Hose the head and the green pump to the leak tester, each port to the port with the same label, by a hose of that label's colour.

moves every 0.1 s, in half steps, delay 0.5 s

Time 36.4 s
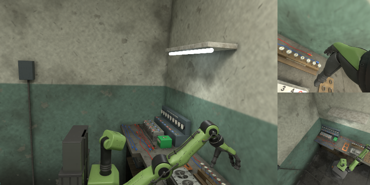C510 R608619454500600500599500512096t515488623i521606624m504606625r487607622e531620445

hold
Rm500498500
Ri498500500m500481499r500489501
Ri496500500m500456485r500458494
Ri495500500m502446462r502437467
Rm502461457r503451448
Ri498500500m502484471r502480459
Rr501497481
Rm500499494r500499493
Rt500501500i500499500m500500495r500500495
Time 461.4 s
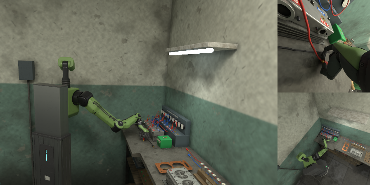C510 R517676645487596475587499452000t516535605i526556608m506545563r490542556e458631607

R507422538538486455500
R500434543543488462500t501512494i503487492
R494444550546490469500
R490450556548490475500
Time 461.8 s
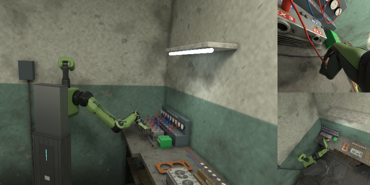C510 R520665646505598482589487457001t520534606i518557608m506545563r490543556e461629600

R486454562550488480500
R481458566552486486500
R478458575555482491500
R480460585558478494500
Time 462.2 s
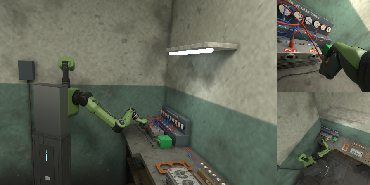C510 R521650656534593511587474458001t520534606i518557608m506545563r490543556e463624590

R496464598558476499500t500513494i503486491
R519470607555476502500t501516492i504483489
R553486608545480504500t501518490i504481487
R580506599531486503500t502521488i505479484
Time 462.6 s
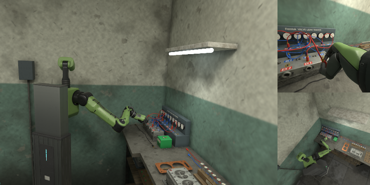C510 R518641670540578547589480458001t520534606i518557608m506545563r490543556e464622586

R584536587519490503500t502523486i506478482
R574560574510492503500t502524485i506477481
R548564550503492503500t502525484i506476482
R524554523
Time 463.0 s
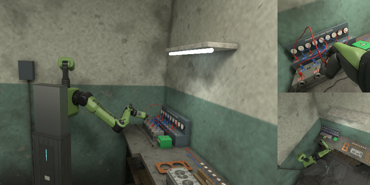C510 R521634692530555578595494468001t520534606i518557608m506545563r490543556e462626594

R509534505
R504516499498500501500t501522486i505478484m500501499r500500499
Rt500518490i504481488m500501498r500501498
Rt500514493i503485491m500501498
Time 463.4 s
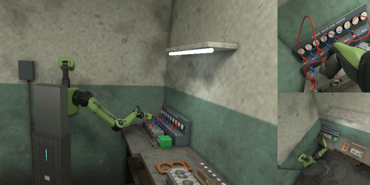C510 R535643708523548585597499474001t520535606i518557608m506545563r490543556e458630614

Rt500512494i503486492m500500499
Rr500500501
hold
hold
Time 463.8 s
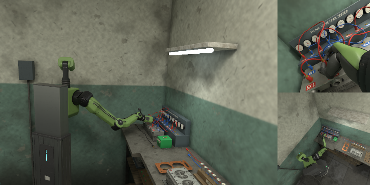C510 R536648709522548585597500475001t519535606i518557608m506546562r490544555e457630616

Rm500499501
hold
hold
hold
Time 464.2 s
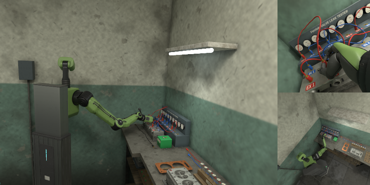C510 R536648709522549585597500475002t519535606i518557609m506546561r490544555e457630616

hold
hold
hold
hold
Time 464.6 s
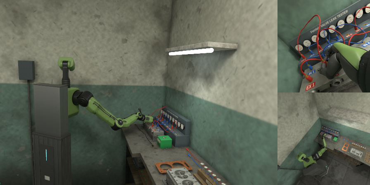C510 R536648709522549585597500475001t519535606i518557609m506545562r490544555e457630616

R505506502493502503500
R510510503484506504500
R508510503486504503500
R503510501
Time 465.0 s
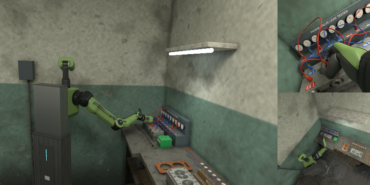C510 R536648709522549585597500475001t519535606i518557609m506545562r490544555e457630616

R499508498498500501500
R499504498
R500504500
hold
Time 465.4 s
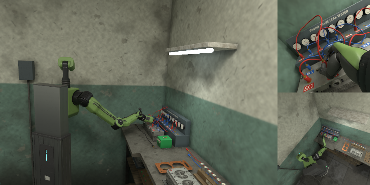C510 R537650709523555580596500473001t519535606i518557609m506545562r490544555e457629619

Rt501515492i504484490r500499500
Rt501518490i504482488
Rt502520488i505480486
Rt502522486i505478484
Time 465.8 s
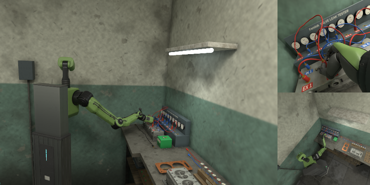C510 R537650709523556580596500473001t519534606i518557609m506545562r490544555e457629619

R497504499t502526482i506475480
R497504497
R493504494t503525483
R491504495t503525483
R491504495
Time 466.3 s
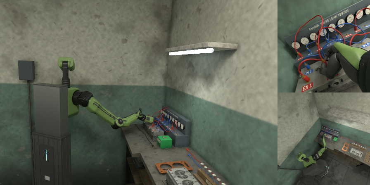C510 R538651709523556580596500473001t519535606i518557609m506545562r490543555e457629619

R491504495
R493502494t502522486i505477483m500501500
R495502493t501518490i504481488m500501499r500501499
R498502494t502518489i504480486
